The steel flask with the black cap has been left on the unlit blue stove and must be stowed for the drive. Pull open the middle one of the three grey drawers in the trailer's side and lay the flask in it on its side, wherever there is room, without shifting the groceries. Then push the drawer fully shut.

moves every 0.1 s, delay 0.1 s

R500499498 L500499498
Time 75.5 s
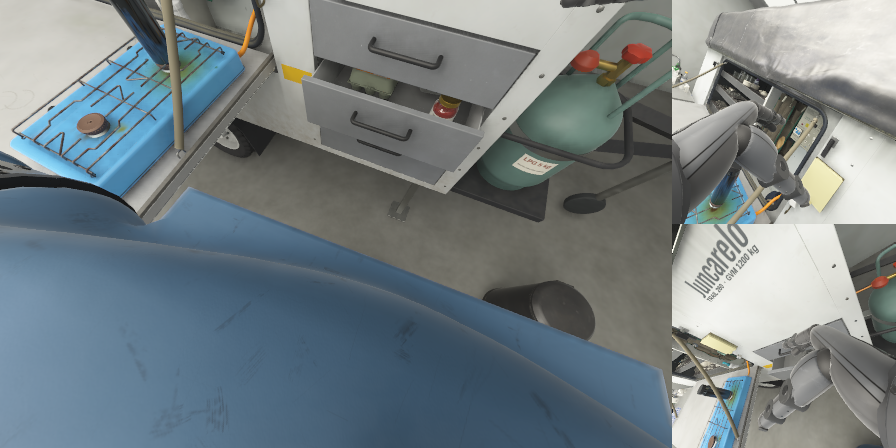C569 R557522318410531532541531586096t517487622i529606624m506607625r482607621e623564251 L425490356559530575570527434096t517513622i529394624m506393625r482393621e374549299 E522569

R500500499
Re499500496 L501499499e502502500
Re498498492 L501499499e504503500
Re498497489 Le505503499
Re498497488 Le505504498
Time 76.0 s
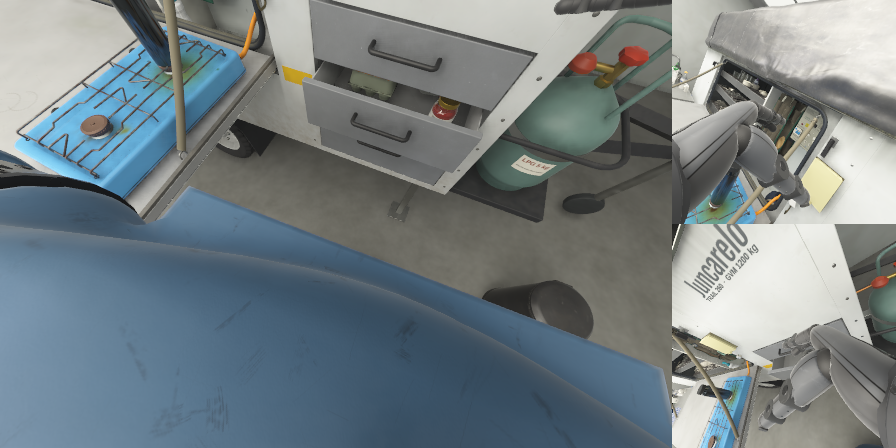C569 R557526319410531532541531586096t517487622i529606624m506607625r482607621e623567249 L425493357559530575570527434096t517513622i529394624m506393625r482393621e375554300 E522569

Re498496488 Le506503497
R501499499e498496489 L500499498e505503497
R501498498e498496492 L500498498e504502498
Re499498496
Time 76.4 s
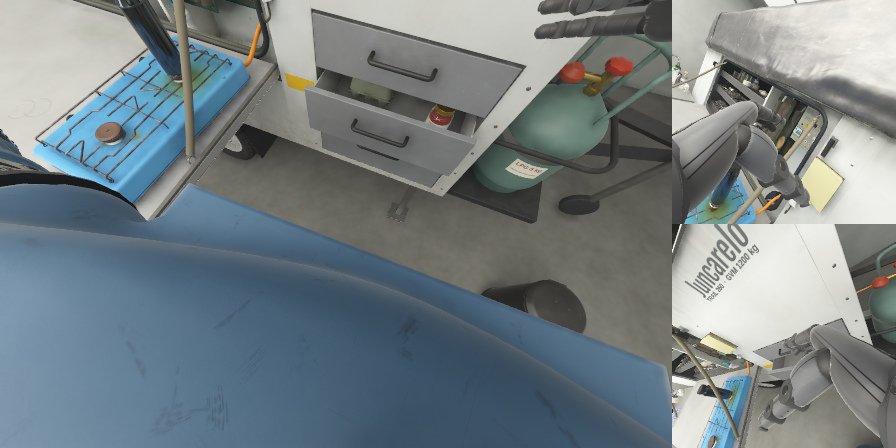C569 R558533321410531532541531586096t517487622i529606624m506607625r482607621e623571246 L426500358559530575570527434096t517513622i529394624m506393625r482393621e378562300 E522569

hold
hold
hold
hold
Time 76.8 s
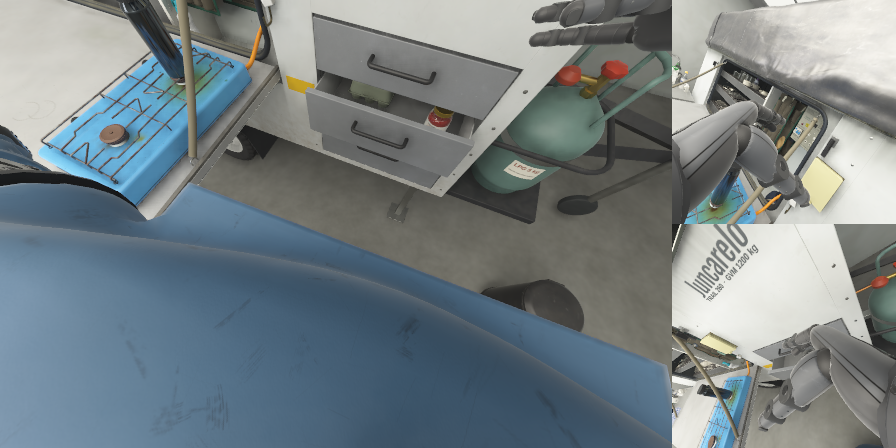C569 R558533321410531532541531586096t517487622i529606624m506607625r482607621e623572246 L426501358559530575570526434096t517513622i529394624m506393625r482393621e378562300 E522569

E501499
E510484
E526456
E543426
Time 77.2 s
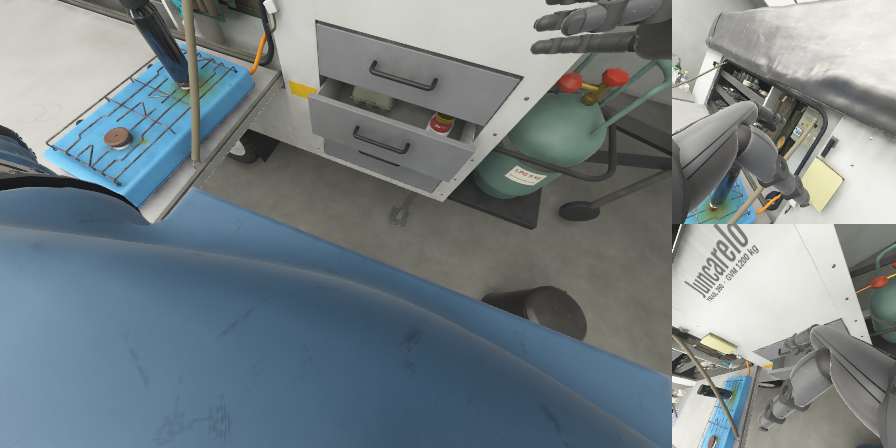C565 R561534317412531535544531584096t517487622i529606624m506607625r482607621e623573240 L431502360562530572567526431096t517513622i529394624m506393625r482393621e381563304 E524565

E552409
E550414
E536438
hold
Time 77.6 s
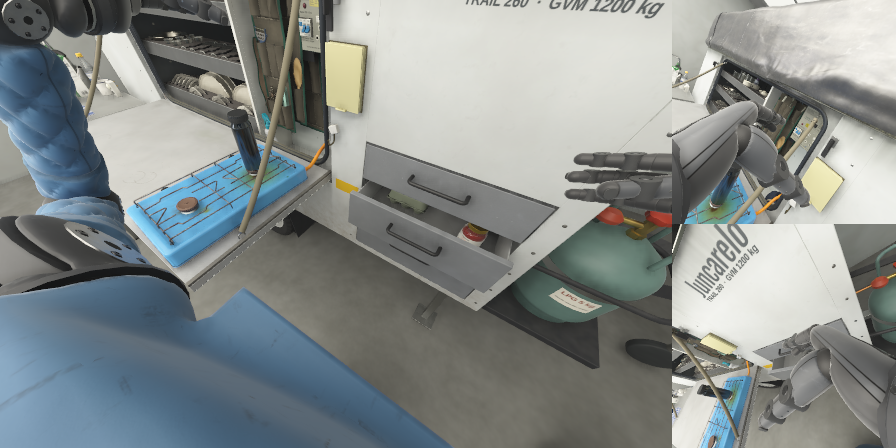C545 R577540299420531552560531573096t517487622i529606624m506607625r482607621e622579211 L457508367575530558552526419096t517513622i529394624m506393625r482393621e397570321 E536544

hold
hold
hold
hold
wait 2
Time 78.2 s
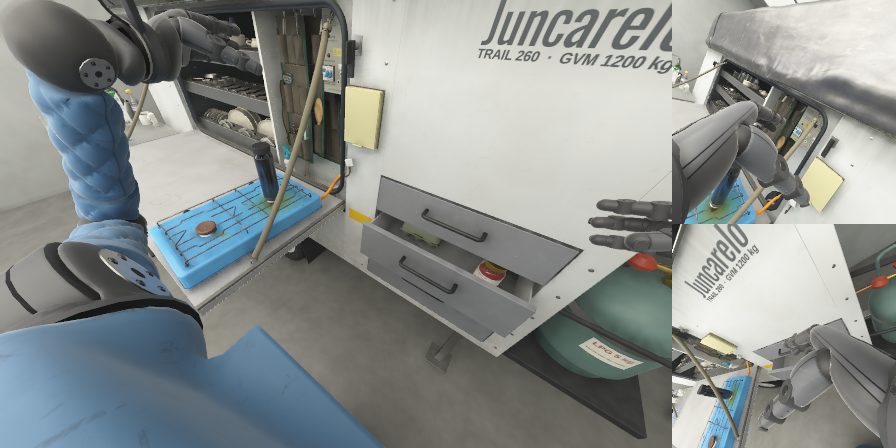C542 R579541296422531554562531572096t517487622i529606624m506607625r482607621e621580207 L461509367577530556550526418096t517513622i529394624m506393625r482393621e400571324 E538542

Re505493493
Re512481483 L500499498
Re514476479
R500499498e513475480
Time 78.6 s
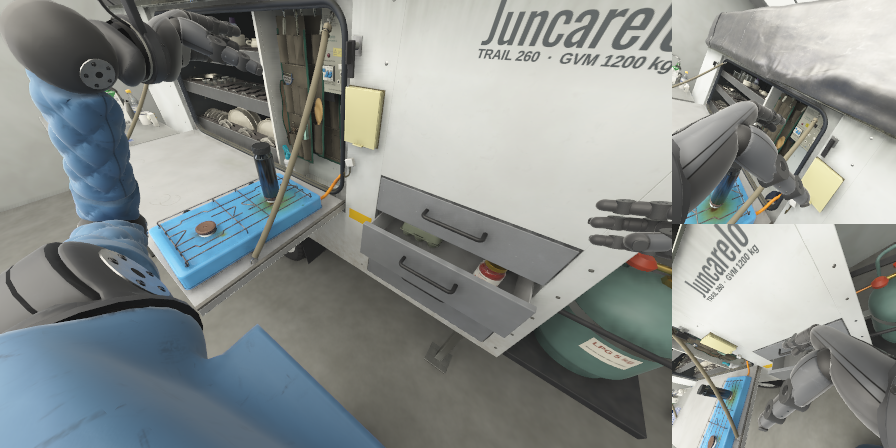C542 R579542296422531554562531572096t517487622i529606623m506607625r482607621e625574201 L461509367577530556550526418096t517513622i529394624m506393625r482393621e400571324 E538542

Re511474481
Re509474482
Re508474484
Re506475486
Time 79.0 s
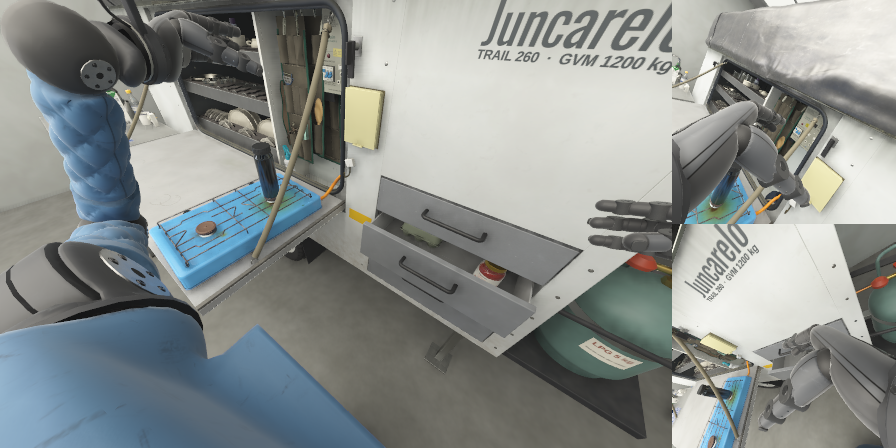C542 R579542296422531554562531572096t517487622i529606623m506607625r482607621e629562193 L461509367577530556550527418096t517513622i529394624m506393625r482393621e400571324 E538541

Re505476487
Re504477489
Re503478490
Re502477490
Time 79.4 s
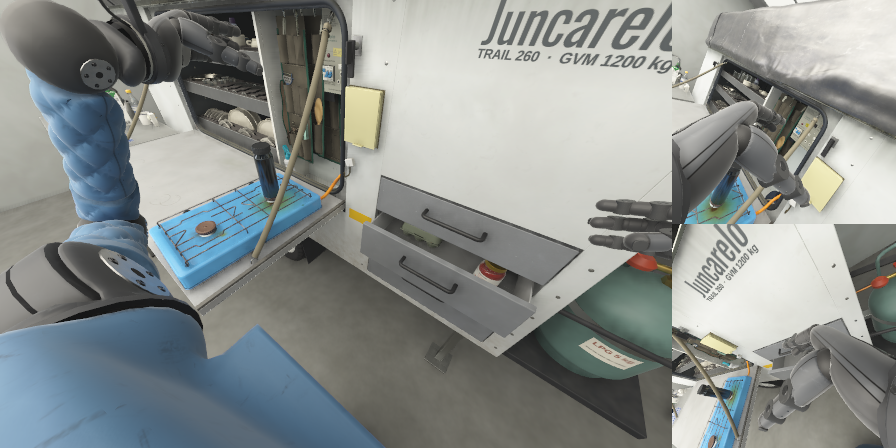C542 R579541296422531554562531572096t517487622i529606623m506607625r482607621e631551188 L461509367577530556550526418096t517513622i529394624m506393625r482393621e400571324 E538542

Re501480492
R499501499500500503500t500505501i499495501m500494500r500495500e500488495
R497504501500500508500t500511502i499489501m500489500r501489500e500499498
R496508503499501515500i499488501m500488500r501488500
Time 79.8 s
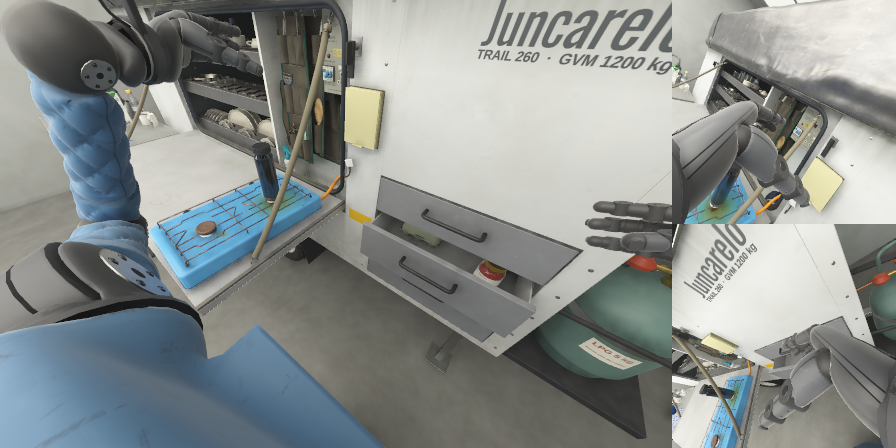C542 R578542297420526554560535572092t517492623i528600625m506601625r483601621e631546185 L461509367577530556550527418096t517513622i529394624m506393625r482393621e400571324 E538542

R494513504498501521500t500512500i499488500m500488500r501489500
R492516506499501526500t500511500i499488500m500488500r501488500
R491518508500502531500t500510500i499489500m500488500r501488500
R490519508501502535500t500512500i499490500m500489500r501488500
